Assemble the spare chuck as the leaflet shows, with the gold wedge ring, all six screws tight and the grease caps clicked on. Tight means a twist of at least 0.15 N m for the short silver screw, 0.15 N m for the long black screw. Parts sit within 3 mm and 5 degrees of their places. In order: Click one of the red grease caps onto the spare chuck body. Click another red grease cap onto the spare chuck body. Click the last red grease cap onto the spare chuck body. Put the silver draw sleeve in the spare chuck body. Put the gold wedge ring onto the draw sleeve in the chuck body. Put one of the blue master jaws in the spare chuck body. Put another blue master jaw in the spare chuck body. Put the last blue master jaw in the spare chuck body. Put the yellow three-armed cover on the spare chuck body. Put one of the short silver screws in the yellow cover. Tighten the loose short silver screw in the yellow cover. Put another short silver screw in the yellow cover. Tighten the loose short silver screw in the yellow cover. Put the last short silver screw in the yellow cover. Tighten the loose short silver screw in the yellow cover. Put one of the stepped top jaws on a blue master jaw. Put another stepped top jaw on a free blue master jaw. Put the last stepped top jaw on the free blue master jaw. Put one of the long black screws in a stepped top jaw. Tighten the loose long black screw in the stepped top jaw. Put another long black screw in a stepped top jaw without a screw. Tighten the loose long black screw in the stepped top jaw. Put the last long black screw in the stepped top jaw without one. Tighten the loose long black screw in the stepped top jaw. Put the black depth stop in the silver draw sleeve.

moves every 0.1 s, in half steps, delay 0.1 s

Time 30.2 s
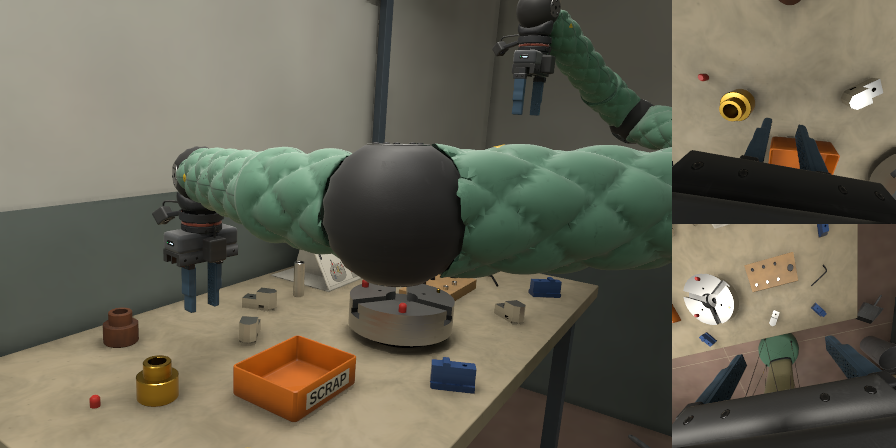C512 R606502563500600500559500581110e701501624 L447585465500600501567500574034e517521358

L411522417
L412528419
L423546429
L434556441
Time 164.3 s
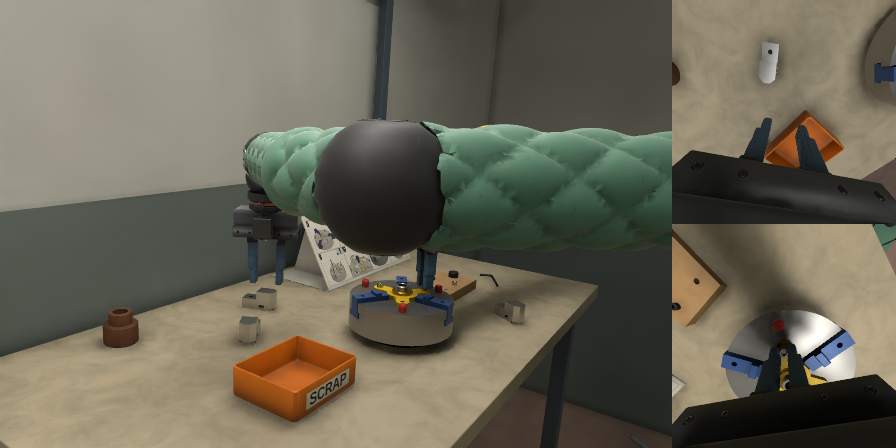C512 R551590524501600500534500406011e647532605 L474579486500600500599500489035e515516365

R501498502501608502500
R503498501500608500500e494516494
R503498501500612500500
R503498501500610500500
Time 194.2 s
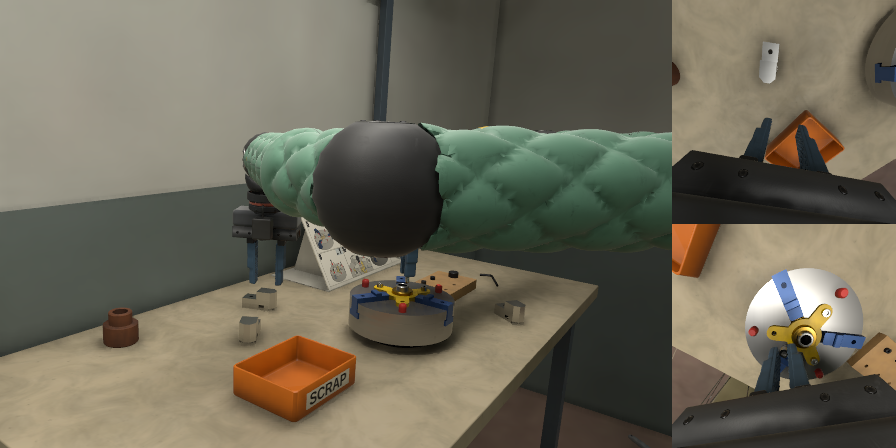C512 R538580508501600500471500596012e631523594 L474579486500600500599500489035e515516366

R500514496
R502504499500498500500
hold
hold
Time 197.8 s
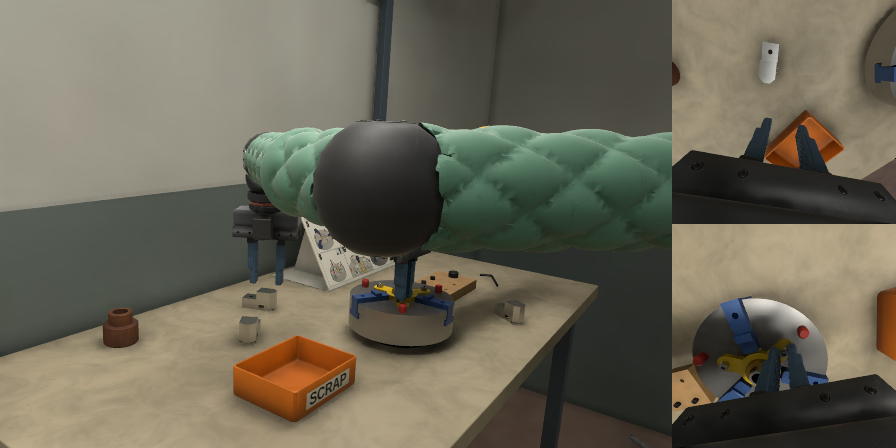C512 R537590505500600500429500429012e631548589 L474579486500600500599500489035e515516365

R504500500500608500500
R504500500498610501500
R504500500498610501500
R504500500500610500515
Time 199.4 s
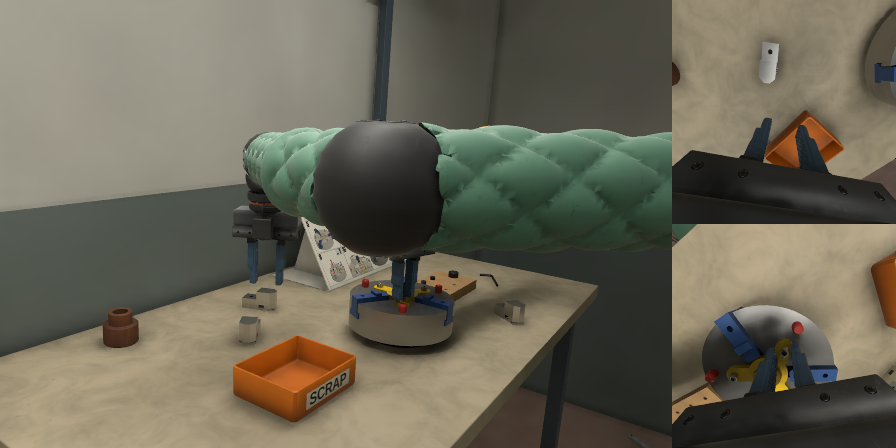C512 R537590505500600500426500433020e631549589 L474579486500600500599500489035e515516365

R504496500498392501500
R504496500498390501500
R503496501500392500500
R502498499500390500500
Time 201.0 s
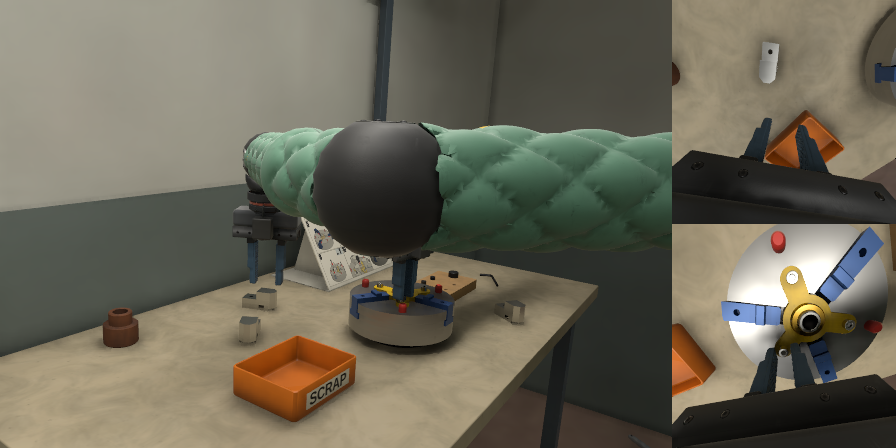C512 R537590505500600501566500575020e629532592 L474579486500600500599500489035e515516365

R503498501500390500500
R503498501500392500500
R503496501500394500500
R502496499500392500500
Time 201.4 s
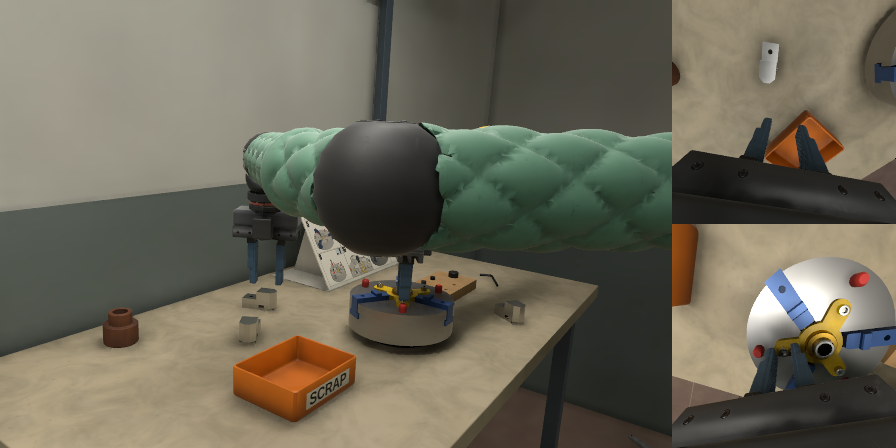C512 R537590505500600500490500600020e629529592 L474579486500600500599500489035e515516365

R502496499500404500480
R504496500500444500500
hold
R504498500
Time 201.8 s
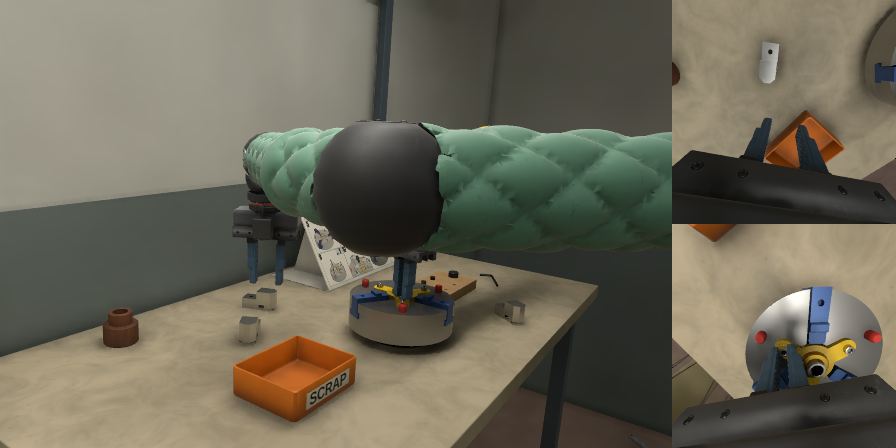C512 R537590505499600500439500580011e629527592 L474579486500600500599500489035e515516365

hold
hold
R504498500500546500500
R504498500500592500500
R504498500500608500500
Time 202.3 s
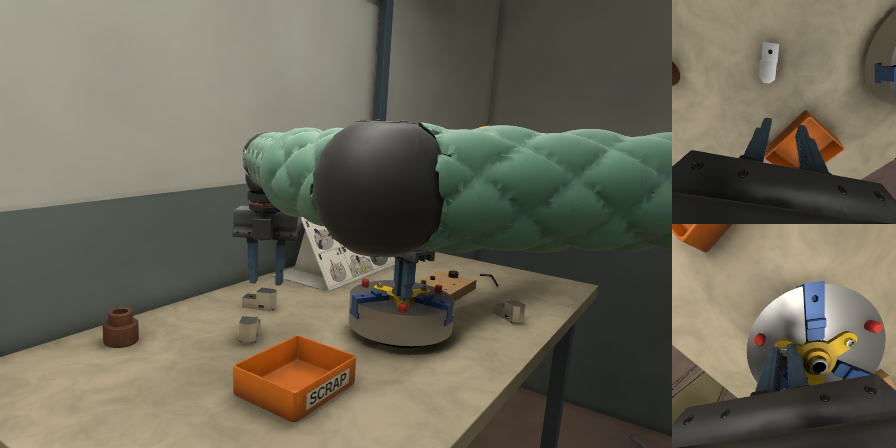C512 R537590505499600500459500591010e629527592 L474579486500600500599500489035e515516365

R504498500500610500500
R504498500500608500500
R504498500500610500500
R504498500500612500500
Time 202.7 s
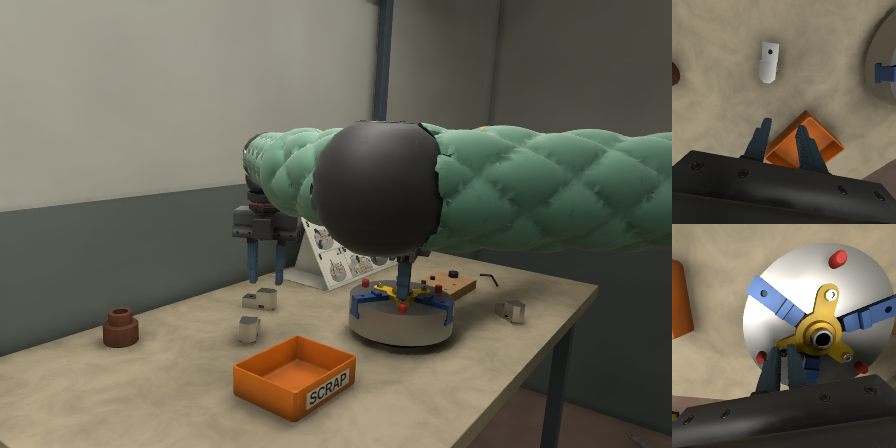C512 R537590505500600501538499593010e629530592 L474579486500600500599500489035e515516365

R504498500500610500500
R504498500500608500500
R504498500500612500500
R504498500500610500500
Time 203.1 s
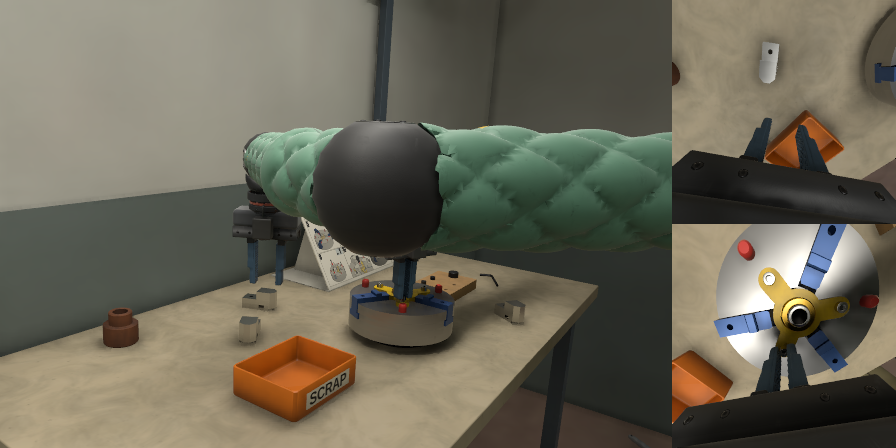C512 R537590505500600501593499536010e629533592 L474579486500600500599500489035e515516365

R504498500500608500500
R504498500500608500500
R504498500500612500500
R504498500500612500500
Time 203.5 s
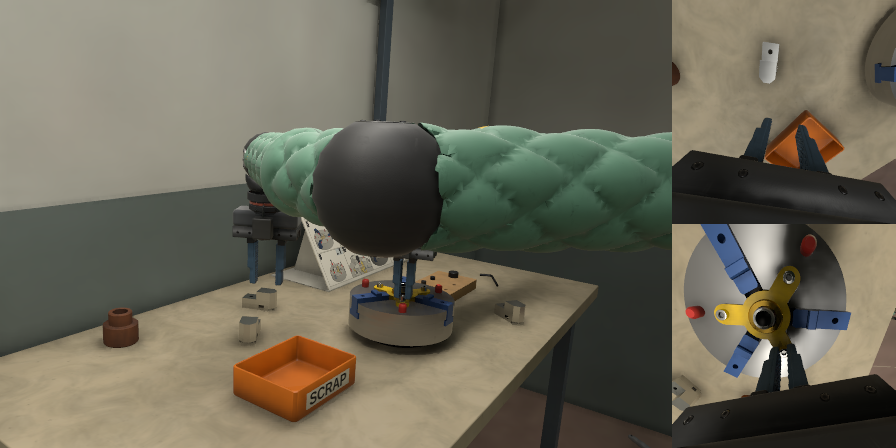C512 R537590505501600500590499456010e630536591 L474579486500600500599500489035e515516365

R504498500500608500500
R504498500500610500500
R504498500500610500500
R504498500500610500500
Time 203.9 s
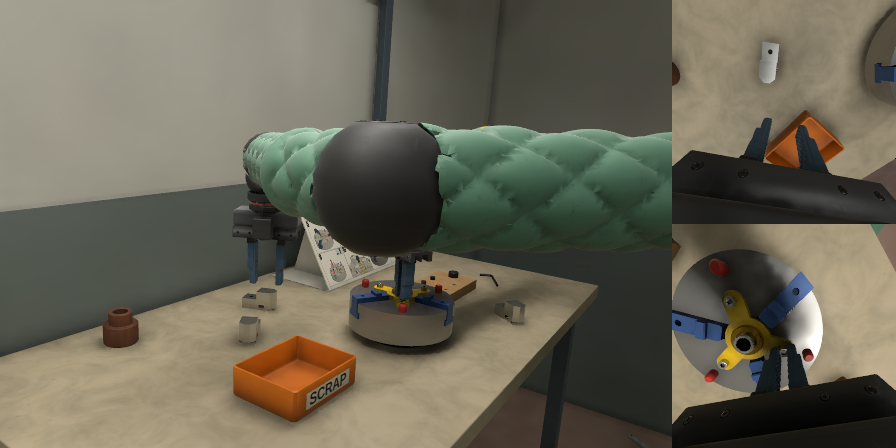C512 R537590505501600500529499404010e630540591 L474579486500600500599500489035e515516365

R504498500500608500500
R504498500500608500500
R504498500500610500500
R504498500500610500500
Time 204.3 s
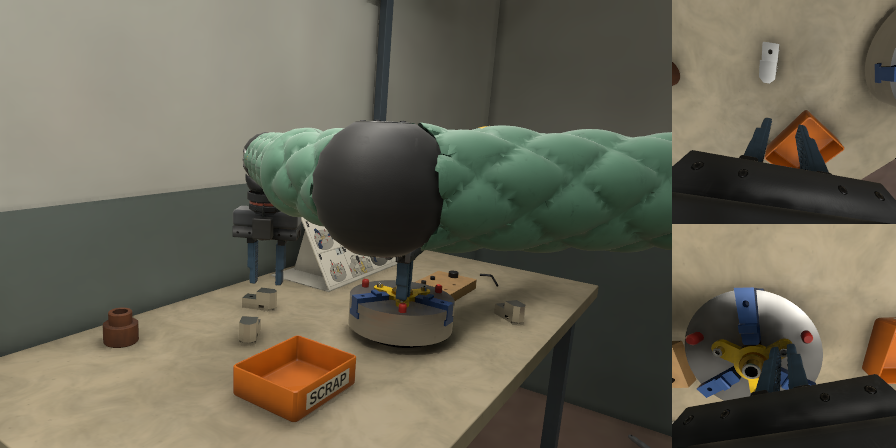C512 R537590505500600499450499413010e631545590 L474579486500600500599500489035e515516365

R504498500500608500500
R503498501500610500500
R503498501500610500500
R503498501500610500500
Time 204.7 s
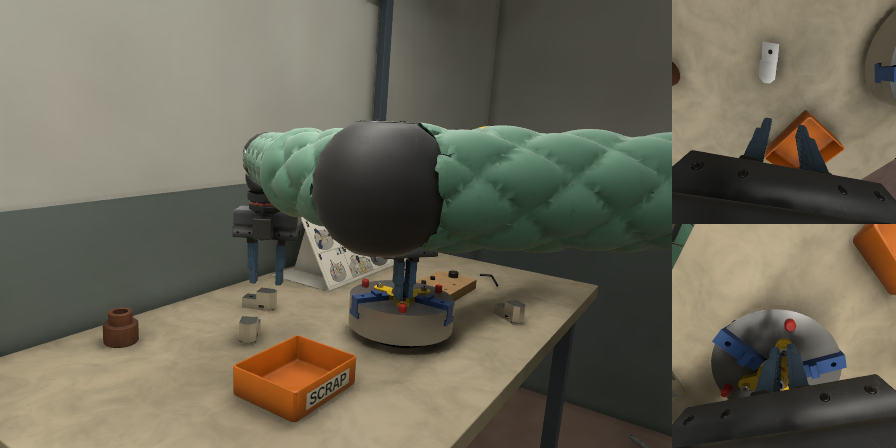C512 R537590505500600500403499476010e631550589 L474579486500600500599500489035e515516365

R504498500500610500500
R504498500500590500515
R504498500500544500510
R504498500500512500500
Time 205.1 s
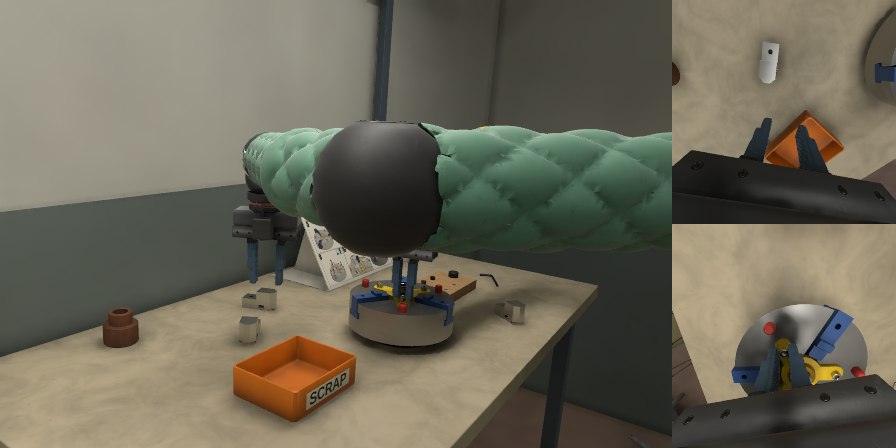C512 R537590505500600500410500545024e632556587 L474579486500600500599500489035e515516365

hold
R502496499500478500500
R502496499500436500500
R503496501500404500500
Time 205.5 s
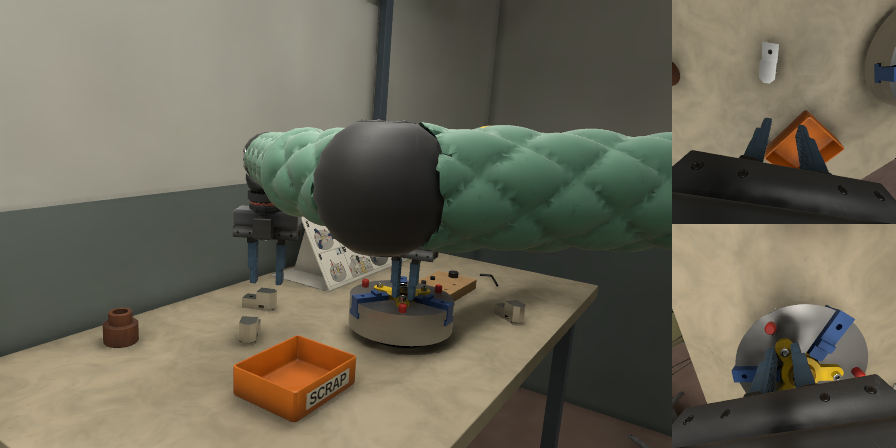C512 R537590505500600500406500535020e631556587 L474579486500600500599500489035e515516365

R503498501500392500500
R503496501500392500500
R503496501497392499500
R503496501500390500500
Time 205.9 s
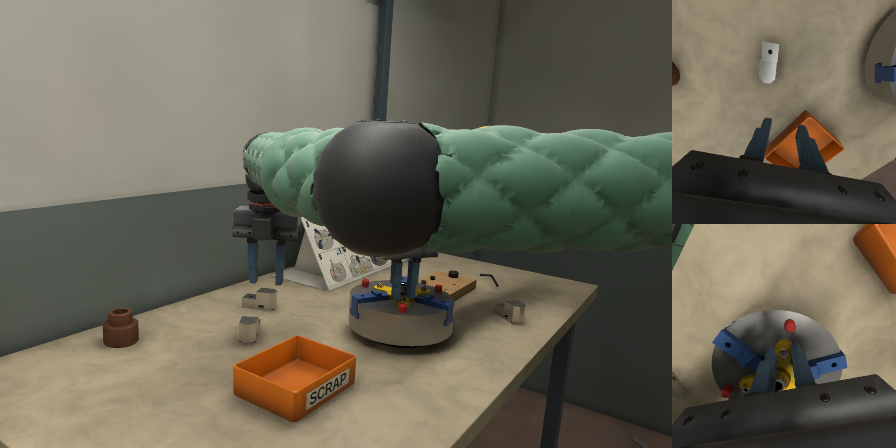C512 R537590505500600500410500457020e631550589 L474579486500600500599500489035e515516365

R503496501500392500500
R504496500500390500500
R503496501498392501500
R503496501498392501500
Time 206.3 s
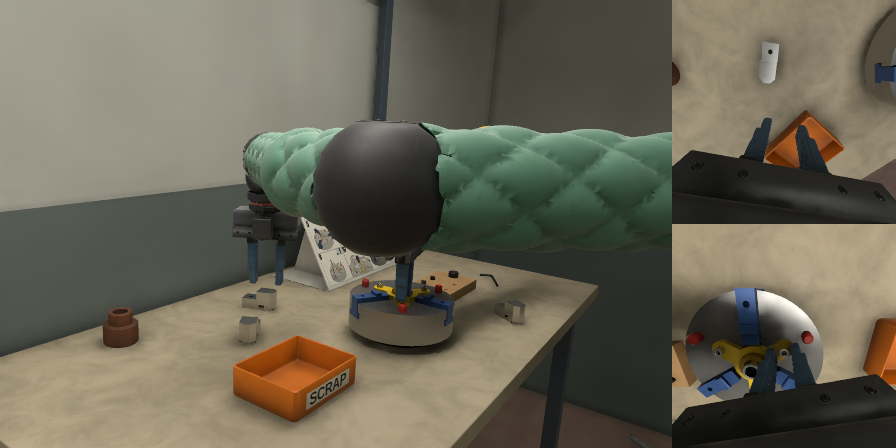C512 R537590505501600500470500405020e630544590 L474579486500600500599500489035e515516365

R504498500500392500500
R502496499500392500500
R502496499500392500500
R503498501500392500500
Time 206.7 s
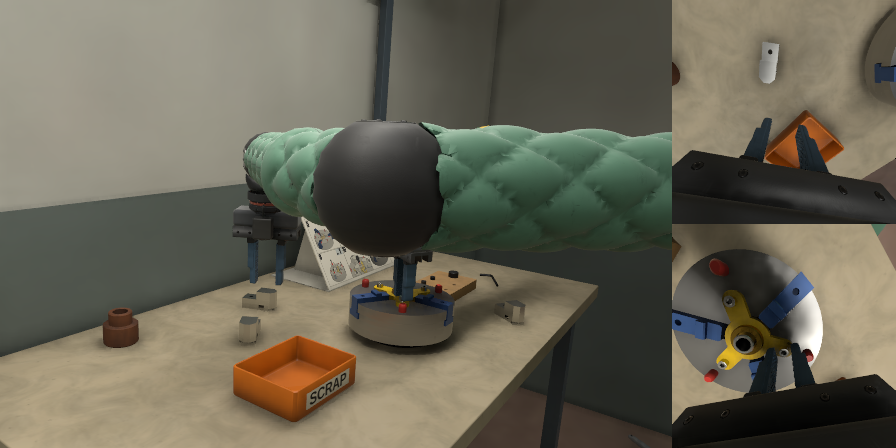C512 R537590505501600500549500413020e630540591 L474579486500600500599500489035e515516365

R503496501498394501500
R503496501498392501500
R504498500500392500500
R504496500500390500500
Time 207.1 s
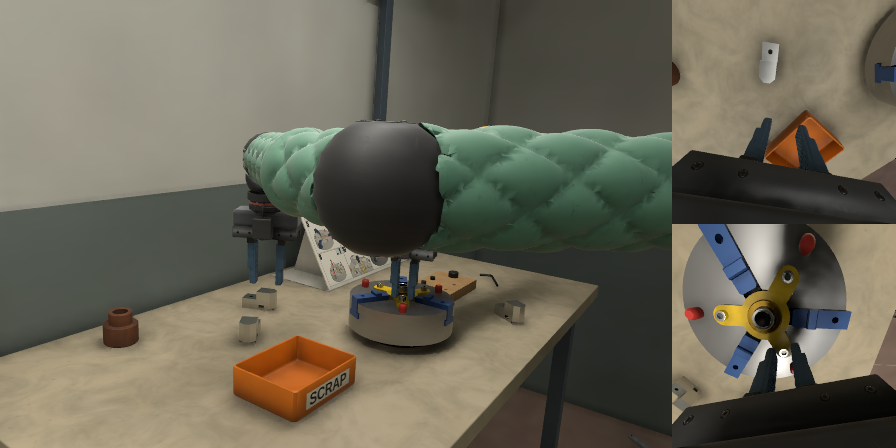C512 R537590505500600500594500465020e630536591 L474579486500600500599500489035e515516365

R502496499500392500500
R503496501500390500500
R503498501500390500500
R503496501500394500500
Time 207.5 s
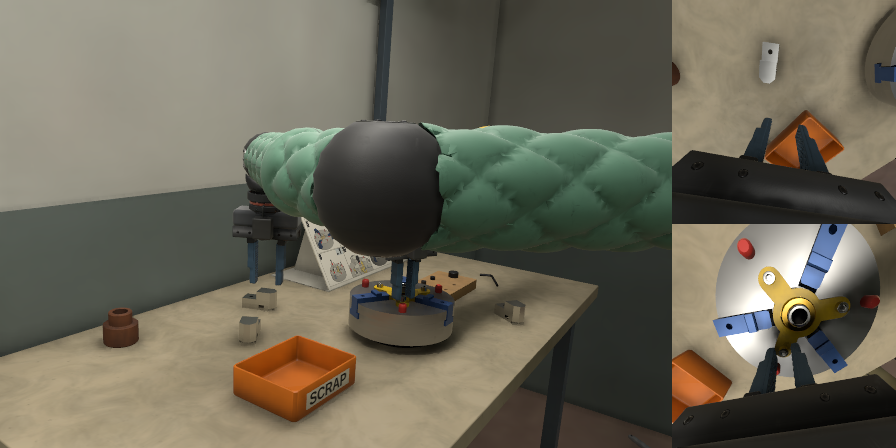C512 R537590505500600501584500554020e629532592 L474579486500600500599500489035e515516365

R503496501500392500500
R503496501500390500500
R502498499500392500500
R502498499500390500500
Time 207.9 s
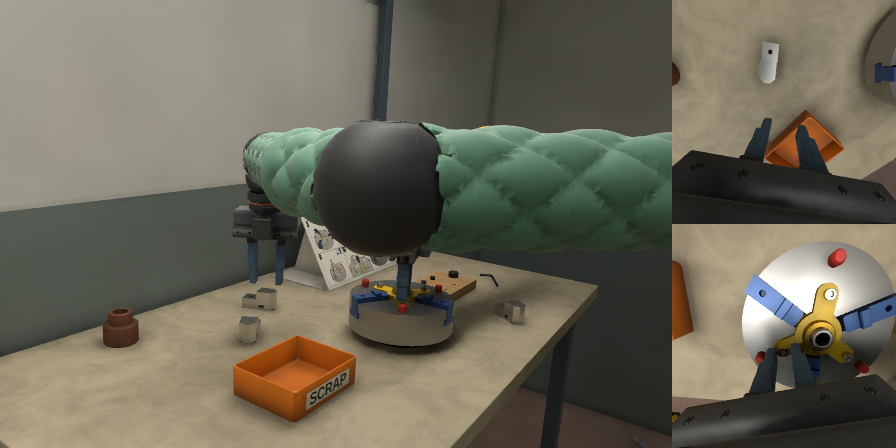C512 R537590505500600501518499598020e629529592 L474579486500600500599500489035e515516365

R504496500500392500500
R504496500500396500480
R503496501500428500500
R502496499500472500500
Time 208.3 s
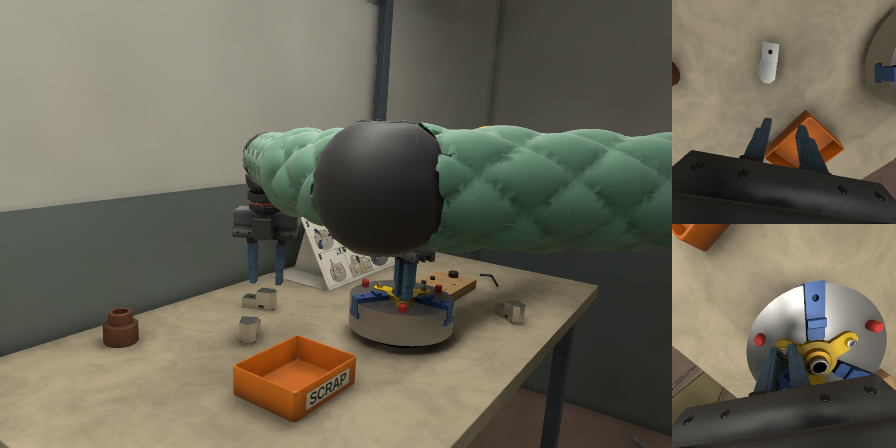C512 R537590505500600500444500583012e629527592 L474579486500600500599500489035e515516365

hold
hold
hold
R502498499500546500500
R502498499500590500500
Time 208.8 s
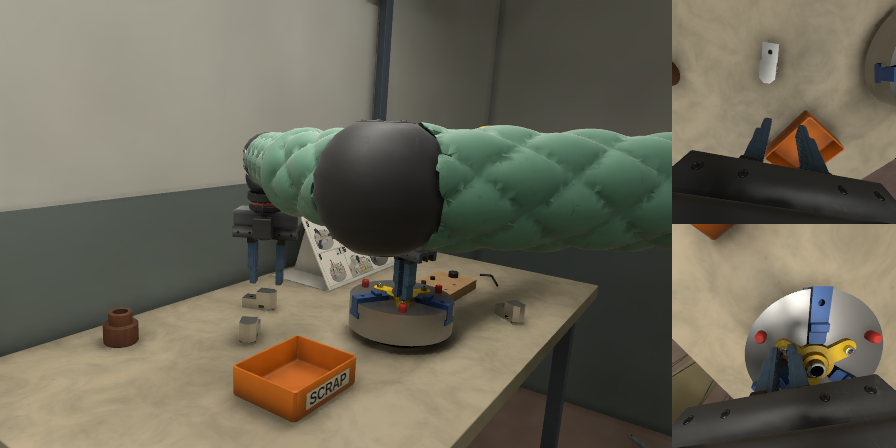C512 R537590505500600500440500580012e629527592 L474579486500600500599500489035e515516365

R502498499498608501500
R503498501499610503500
R503498501501610502500
R503498501500610500500
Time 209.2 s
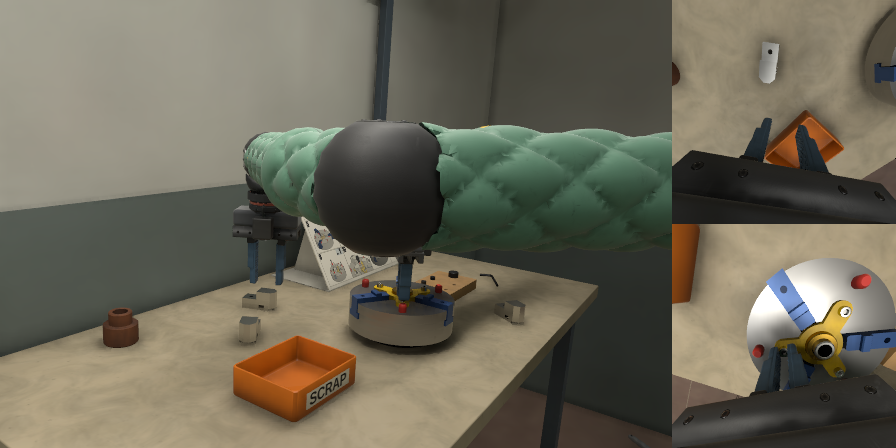C512 R537590505500600500508500600012e629529592 L474579486500600500599500489035e515516365

R503498501500610500500
R503498501500610500500
R503498501500610500500
R503498501500610500500
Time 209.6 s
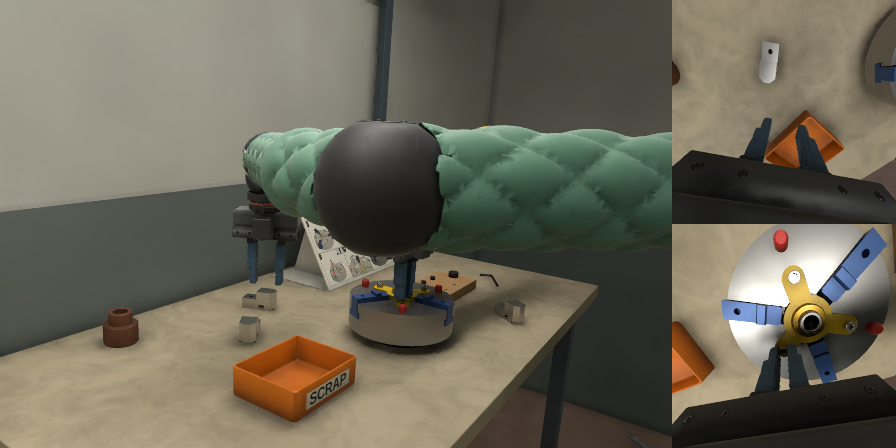C512 R537590505500600500578500562012e629532592 L474579486500600500599500489035e515516365

R503498501500610500500
R503498501500610500500
R503498501502608499500
R504498500502610499500
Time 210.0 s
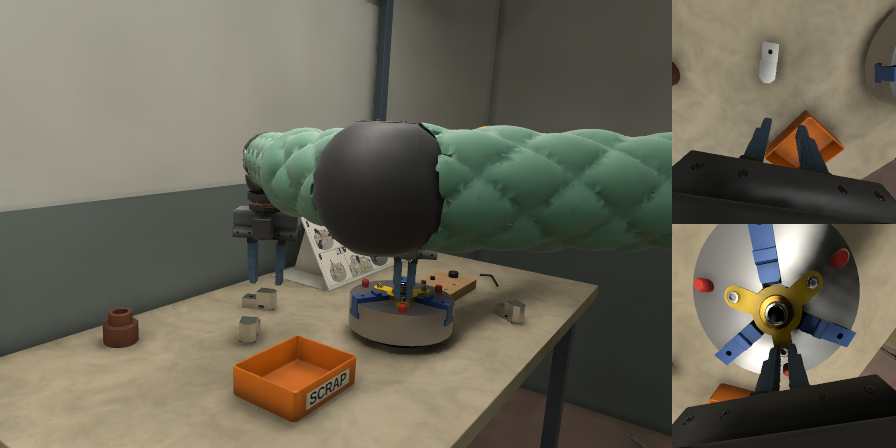C512 R537590505500600500599500486012e630535592 L474579486500600500599500489035e515516365

R504498500500610500500
R504498500500606500500
R504498500500608500500
R504498500500608500500
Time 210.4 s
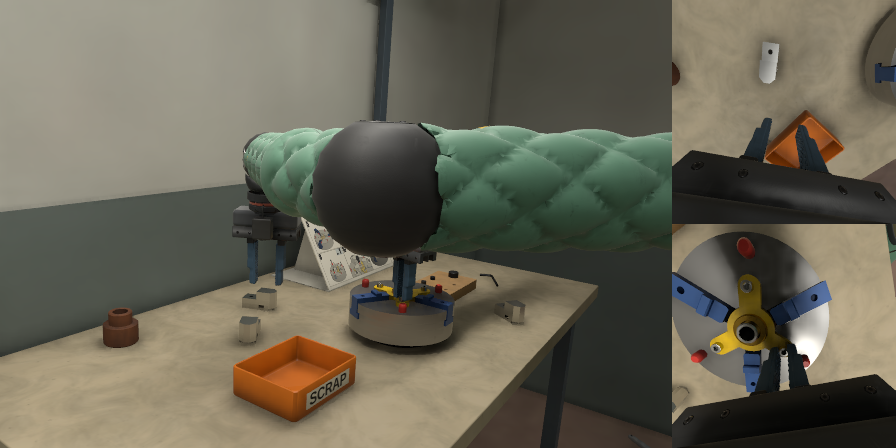C512 R537590505500600500557500418012e630539591 L474579486500600500599500489035e515516366

R504498500500608500500
R504498500500608500500
R504498500500608500500
R504498500500610500500
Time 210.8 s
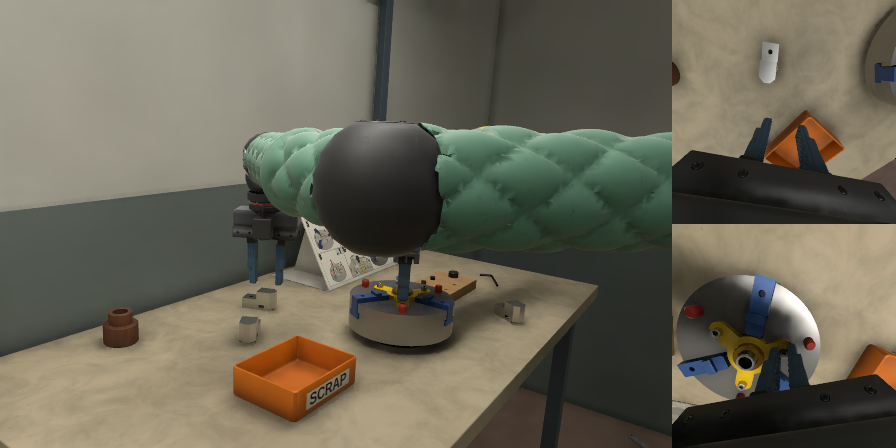C512 R537590505500600500479500402012e631543590 L474579486500600500599500489035e515516365

R504498500500608500500
R504496500499606498500
R504496500499606498500
R503496498500608500500
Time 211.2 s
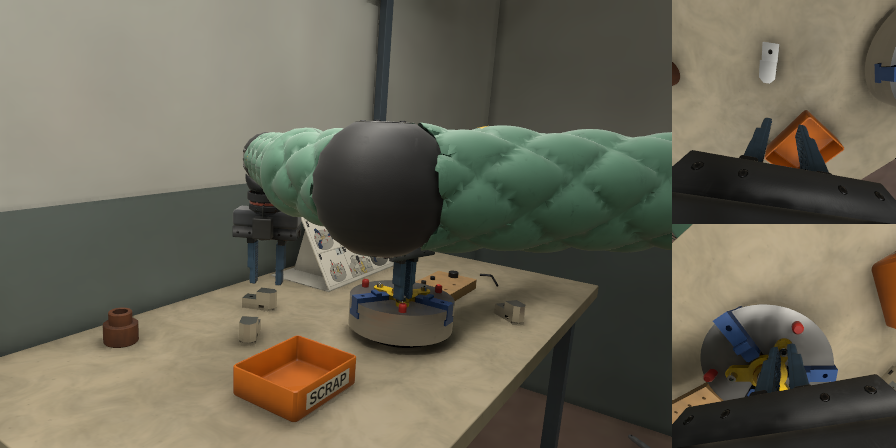C512 R537590505500600500414500448011e631548589 L474579486500600500599500489035e515516365

R503496498500608500500
R503498498500608500500
R503496498500590500514
R503496498498546501508
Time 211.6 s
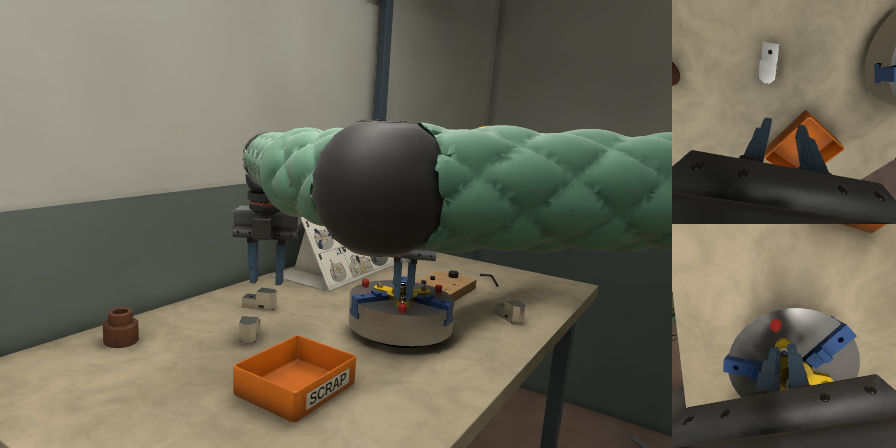C512 R537590505500600500404500527011e631554588 L474579486500600500599500489035e515516365

hold
hold
R503498501500478500500
R503498501500436500500
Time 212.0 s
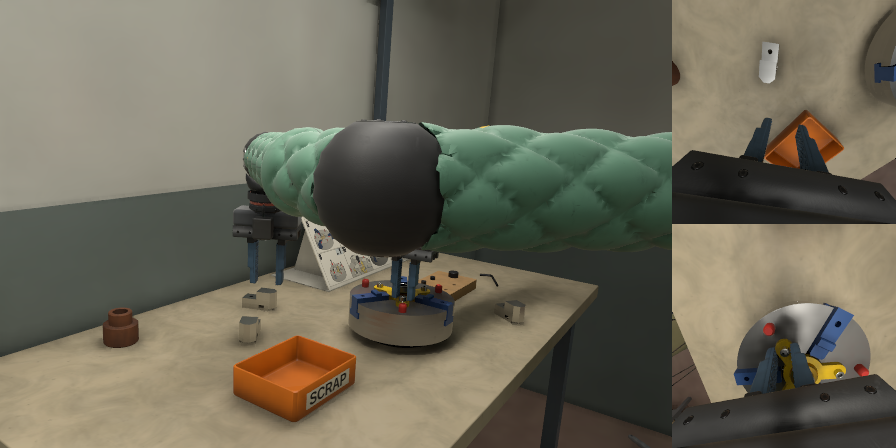C512 R537590505499600499411500546019e632556587 L474579486500600500599500489035e515516365

R503498501500404500500
R503496501500394500500
R503496501500394500500
R503496501500392500500
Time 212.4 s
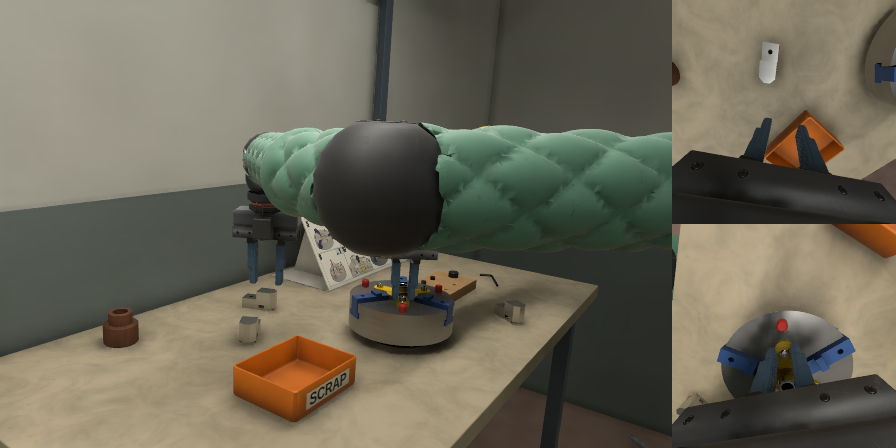C512 R537591505500600499401500486019e631551588 L474579486500600500599500489035e515516365

R503496501500390500500
R503496501498390501500
R504498500498390501500
R503496501501392502500
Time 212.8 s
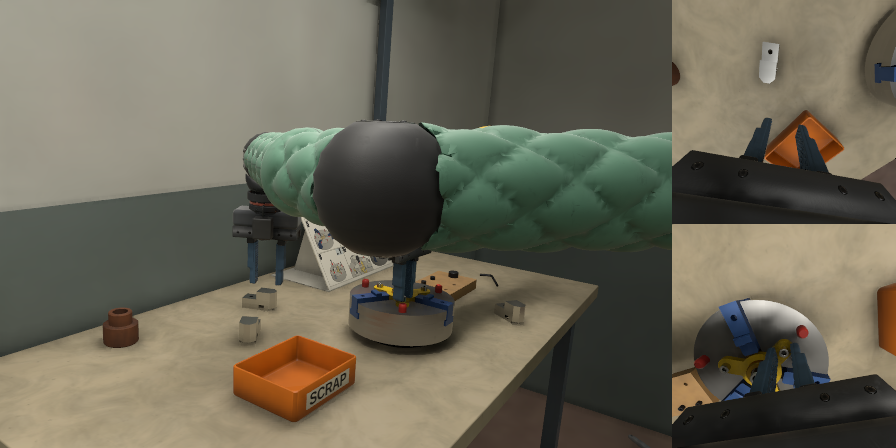C512 R537591505501600500443500418019e631546590 L474579486500600500599500489035e515516365

R502496499500392500500
R503496498500392500500
R504496500498394501500
R503498501498392501500
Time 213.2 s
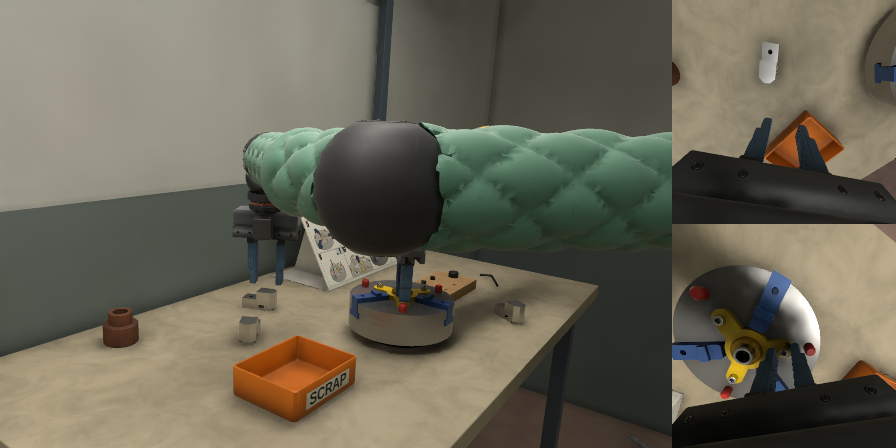C512 R537590505501600500520500402019e630541591 L474579486500600500599500489035e515516365

R503496501500392500500
R503494501500390500500
R503496501500392500500
R503498501500392500500
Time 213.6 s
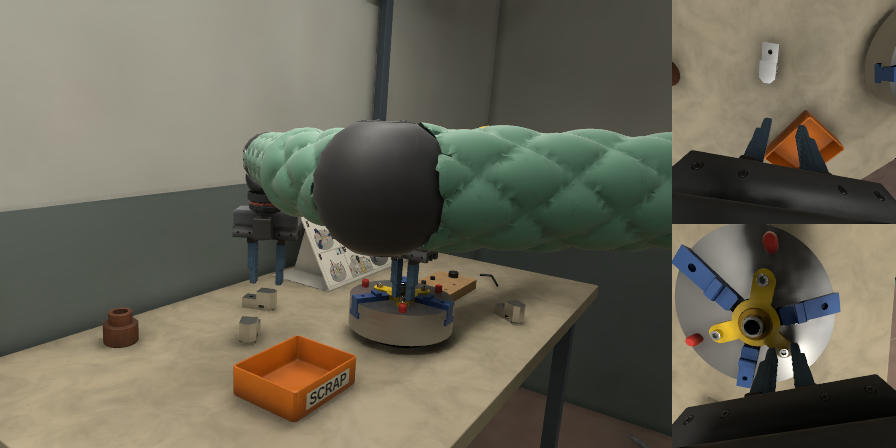C512 R537590505501600500585500447019e630536591 L474579486500600500599500489035e515516365

R502496499500394500500
R503496501500390500500
R504498500500392500500
R504498500498392501500
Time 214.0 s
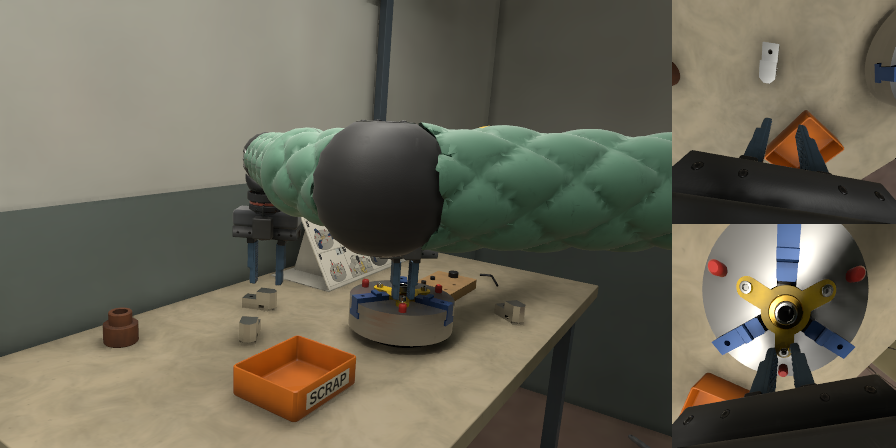C512 R537590505500600501597500526019e629533592 L474579486500600500599500489035e515516365

R502496499500390500500
R503496501500394500500
R502496499500390500500
R503498501500390500500
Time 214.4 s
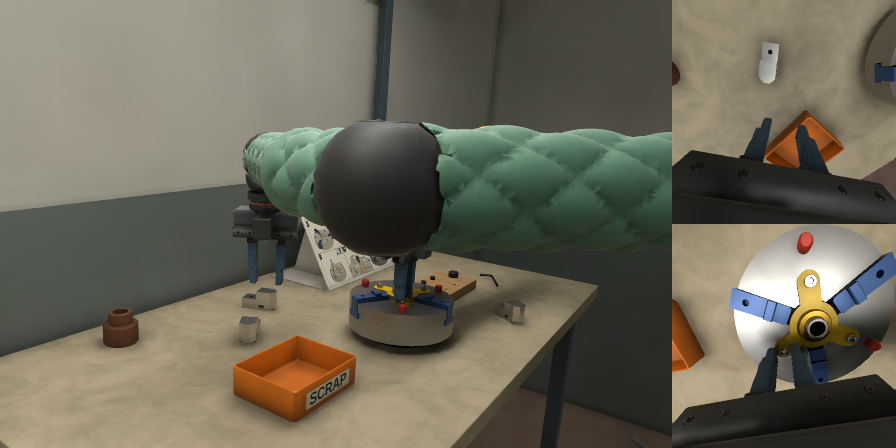C512 R537590505500600501548500588019e629530592 L474579486500600500599500489035e515516365

R503496501500394500500
R503496501500392500500
R503496501500394500480
R504498500500428500500
